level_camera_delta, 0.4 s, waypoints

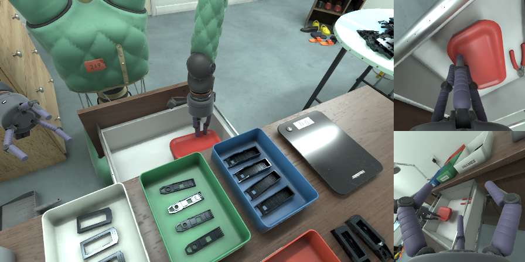R -297 409 290, 83 7 -55, -55 12 -82, 102. L 56 586 479, 8 99 -15, 37 -17 -92, 19. Camera 672, 6 77 63, 100 -7 0

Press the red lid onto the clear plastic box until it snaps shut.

R500500500500500500501 L506504490510500507495
